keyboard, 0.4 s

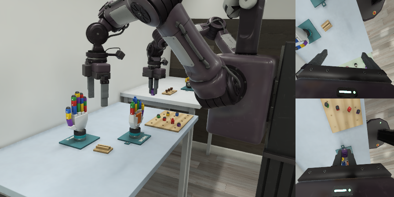R 39 250 1160, 1 100 0, 81 0 -59, 17. L -160 196 759, 0 100 0, 54 0 -84, 110. Base. Camera 466, 1 24 97, 100 -5 0

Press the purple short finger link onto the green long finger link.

R> a56 r10 s67 q10 x17 L> s1
